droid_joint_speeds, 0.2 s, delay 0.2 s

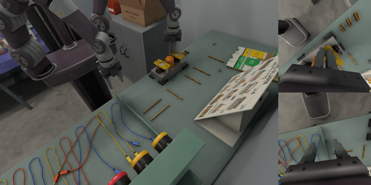R joints -44 15 32 101 1 32 44, 315 59 141, 0 0 -100, 2 100 0, 57. L joints 50 24 32 92 0 32 -100, 309 491 110, 0 0 -100, 76 65 0, 13. Torso joints 766. Base. Camera 812 -111 618, -56 34 -75, 63 76 -13

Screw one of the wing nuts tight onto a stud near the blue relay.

[0.00, 0.00, 0.00, 0.00, 0.00, 0.00, 0.00, 0.40, 0.00, 0.01, 0.00, -0.01, 0.00, 0.00, 0.00, 0.72, 0.000, 0.000, 0.000, 0.00]
